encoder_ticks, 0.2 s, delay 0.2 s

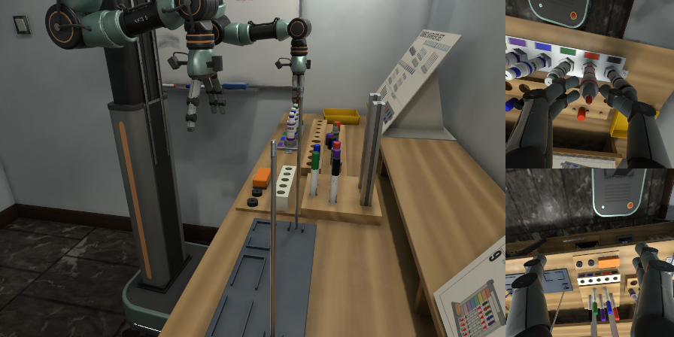R joints -31 2 134 1 -103 -89, 243 -241 998, 0 0 -100, 0 100 0, 126, tips 0 -75 146, 12 74 147, -12 74 147. L joints -11 13 107 13 -95 -75, 356 297 933, 0 0 -100, -20 98 0, 30, tips 0 24 146, 12 -23 147, -12 -23 146. Torso joints 930. Base. Camera 582 -932 1201, -29 87 -41, 95 31 -2
1690,2067,3578,2064,876,1037,126,0,-75,146,12,74,147,-12,74,147,1920,2199,3264,2196,964,1200,30,0,24,146,12,-23,147,-12,-23,146,930,0,0,2048

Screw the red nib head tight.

1690,2067,3578,2064,876,1037,126,0,-75,146,12,74,147,-12,74,147,1920,2197,3264,2195,964,1803,30,0,24,146,12,-23,147,-12,-23,146,930,0,0,2048
